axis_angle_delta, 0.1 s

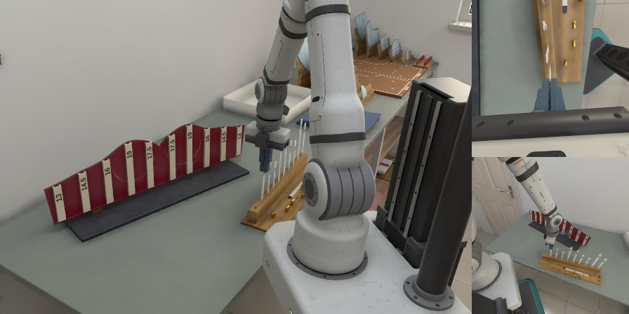R 70 -382 159, 0 0 -100, -74 67 -1, 1. Base. Camera 461 682 768, -25 -85 -46, -97 26 4

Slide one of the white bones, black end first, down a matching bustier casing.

position: 0.0 0.0 1.3; rotation: 0.50 0.87 0.02 0.2; gripper: 0.0
base: 0.0 0.0 0.0
